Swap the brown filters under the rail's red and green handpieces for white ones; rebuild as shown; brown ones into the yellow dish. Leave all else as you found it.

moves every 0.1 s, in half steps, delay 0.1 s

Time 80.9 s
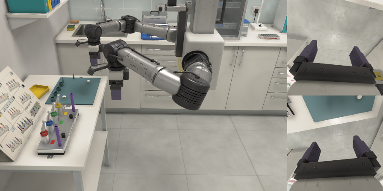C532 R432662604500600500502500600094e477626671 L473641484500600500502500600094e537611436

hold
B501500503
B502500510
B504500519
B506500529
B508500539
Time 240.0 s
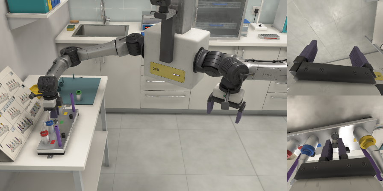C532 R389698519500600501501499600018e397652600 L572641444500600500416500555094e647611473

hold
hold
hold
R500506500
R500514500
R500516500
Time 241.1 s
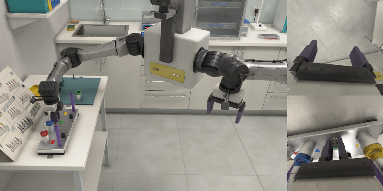C532 R389704519500600501501499600018e397653600 L572641444500600500416500555094e647611473

hold
R500500500500500500517
hold
hold
hold
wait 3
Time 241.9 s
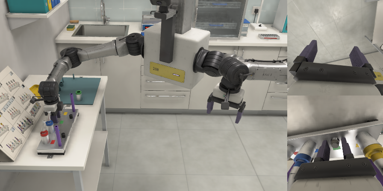C532 R389704519500600500501500600035e397653600 L572641444500600500416500555094e647611473

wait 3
R500480500500500500515
R500456500500498500500
R500428500498488499500
R499410502500478500500
R501400508500470500500
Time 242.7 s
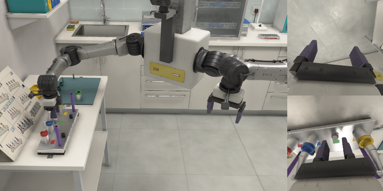C532 R389693519500600500496500600043e397651600 L572641444500600500416500555094e647611473

R506404518500464500500
R510414539500462500500
R515428558500462500500e497464552
R519450578500464500500
R523470589501464498500
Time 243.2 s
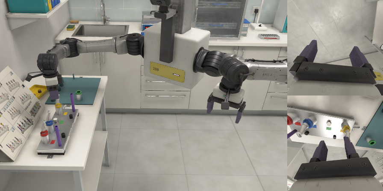C532 R392671529500600499464500593050e395642607 L572641444500600500416500555094e647611473

R526490595501464498500
R527498597501462498500
R527502600500462500500
R526502598500464500500
R526506598501464498500
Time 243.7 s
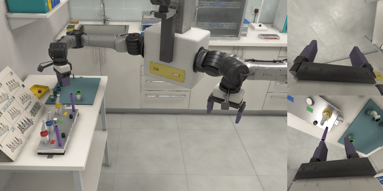C532 R398668554499600499435500576050e399637631 L572641444500600500416500555094e647610473

R526510595501462498500
R525524593501462498500
R523540586500464500500
R519562569500464500500
R515578551501464498500e532492546
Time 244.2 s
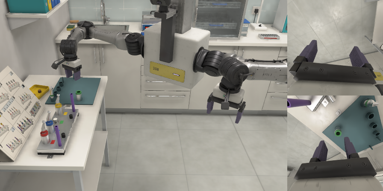C532 R404675577500600500414500550050e410631657 L572641444500600500416500555094e647610473

R507584529501466498500
R503582513500468500500
R501564506500476500500
R500542500500484500500
R500520500
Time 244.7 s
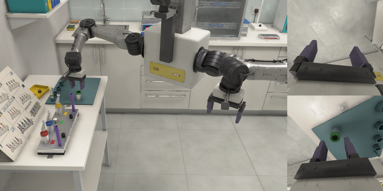C532 R406694583501600500403501525050e414630663 L572641444500600500416500555094e647610473

hold
hold
hold
R500522500
R500544500
R500548500
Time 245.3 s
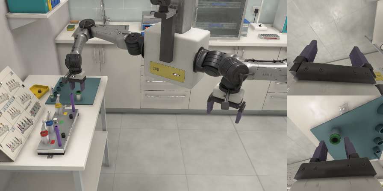C532 R406697583500600500403500523050e413631662 L572641444500600500416500555094e647610473

R500536500
R500520500
hold
hold
R500500500500500500460
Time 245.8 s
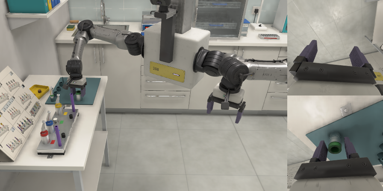C532 R406705583500600500403500523050e412632660 L572641444500600500416500555094e647610473

R500500500499500502460
R500500500500500500460
hold
R500500500500500500460
hold
hold
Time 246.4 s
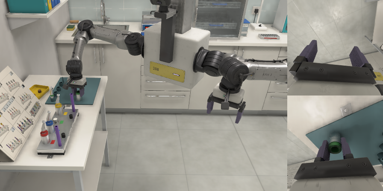C532 R406705583500600500403500523034e412632660 L572641444500600500416500555094e647610473

hold
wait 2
R500478500500496500500
R500454500500490500500
R498426499500480500500
R498406499500470500500
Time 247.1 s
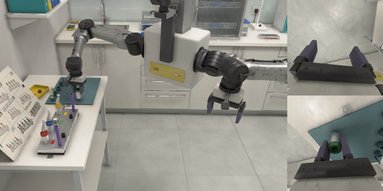C532 R406699583500600500402500518033e413631661 L572641444500600500416500555094e647610473

R498396493500466500500
R494396485500464500500
R489404466500464500500
R486414445500464500500
R481434422500464500500
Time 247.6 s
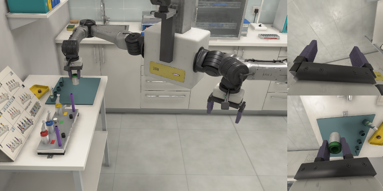C532 R404673578500600500401500487033e413630661 L572641444500600500416500555094e647610473

R475454407500464500500
R473474400500464500500
R472484398500466500500e455520391
R472488398499466502500e465512391
R471490396499464502500e472510392
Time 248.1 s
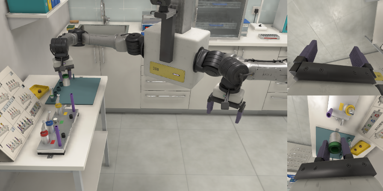C532 R398664554501600500410501456033e400636636 L572641444500600500416500555094e647610473

R471494396499464502500e479510396
R471500396499464502500
R474518402499464502500
R477544411500464500500
R482572434500466500500
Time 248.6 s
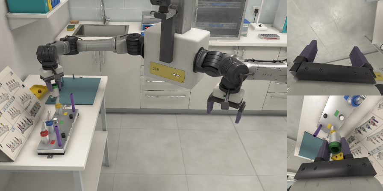C532 R391665527501600500429500429033e395639608 L572641444500600500416500555094e647611473

R488592457499466502500
R492598481499468502500
R497590495499470502500
R497568500499478502500
R499544502499486502500
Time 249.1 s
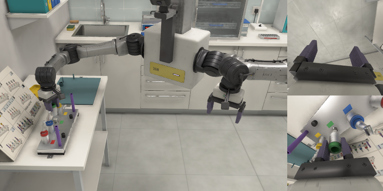C532 R389687519500600500453500412033e396648600 L572641444500600500416500555094e647611473

R499520502500494500500e501502506
R499506502500498500500e499492502
Re499492502
hold
R502500501
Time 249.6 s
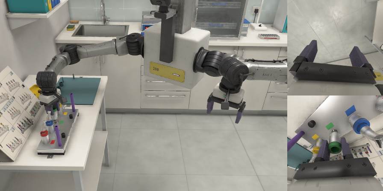C532 R389691519500600500457500410033e396648600 L572641444500600500416500555094e647611473

R500506500
R500514500
R500518500
R500518500
R500516500
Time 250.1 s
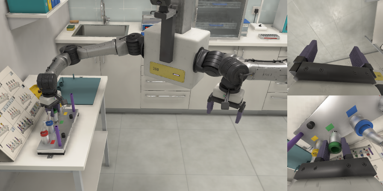C532 R389694519500600500457500410033e396649601 L572641444500600500416500555094e647611473

R500512500500508500500
R500506500500544500500
R499506502500584500500
R502504501500606500500
R500500500500610500500
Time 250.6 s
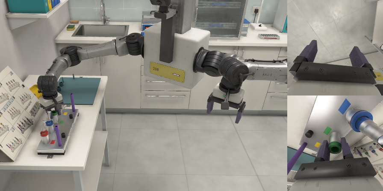C532 R389697519500600500425500434033e397651601 L572641444500600500416500555094e647611473

R500500500500610500500
R500500500500610500500e500502500
R500500500500610500500
R500500500500612500500
R500500500500612500500
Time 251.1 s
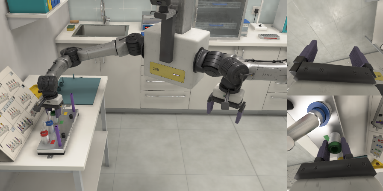C532 R389697519500600500404500527033e397653601 L572641444500600500416500555094e647611473

R501500498500610500500
R501500498500610500500e501504498
R501500498500610500500
R500500500500610500500
R500500500500610500500
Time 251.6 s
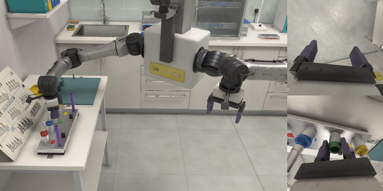C532 R389697519500600500471500596033e398655600 L572641444500600500416500555094e647610473

R500500500500610500500e501504498
R501500498500612500500
R500500500500612500500
R500500500500610500500
R500500500500610500500e501506498
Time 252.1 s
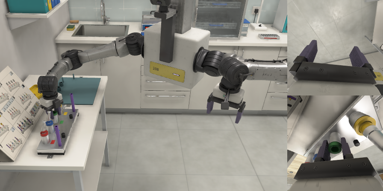C532 R389697519500600500565500576033e398657600 L572641444500600500416500555094e647610473

R500500500500604500500
R500500500500566500500
R500500500500526500500
hold
hold
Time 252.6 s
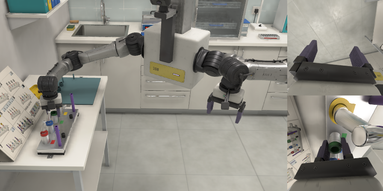C532 R389697519500600500597500526033e399658600 L572641444500600500416500555094e647611473

R500502500500500500510
R500502500500500500508
hold
hold
R500500500500492500500
R500498500500454500500
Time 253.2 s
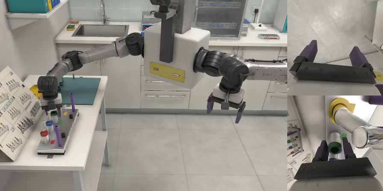C532 R389697519500600500596500527041e399659600 L572641444500600500416500555094e647611473

R500498500500412500500
R500498500500390500500e496486502
R500500500500388500500
R500500500500388500500
R500500500500386500500
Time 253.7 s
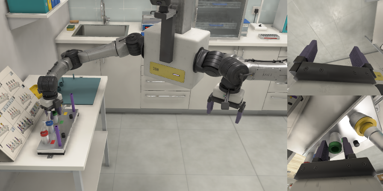C532 R389697519500600500546500589041e398657600 L572641444500600500416500555094e647611473

R500500500500386500500
R500500500500386500500
R500500500500386500500e497488500
R500500500500386500500
R500498500500386500500
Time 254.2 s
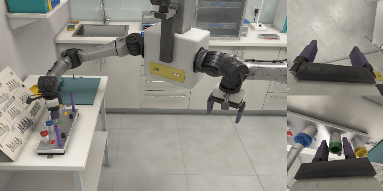C532 R389697519500600500447500585041e398655600 L572641444500600500416500555094e647611473

R500500500500386500500
R500500500500386500500
R500500500500386500500e497486500
R500498500500388500500
R499498502500388500500
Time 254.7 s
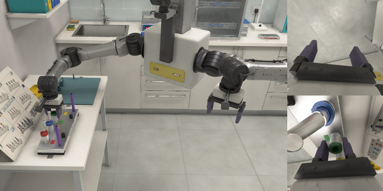C532 R389697519500600500400500498041e397653600 L572641444500600500416500555094e647611473

R500500500500386500500
R500500500500386500500
R500500500500386500500
R500500500500394500500
R500500500500432500500
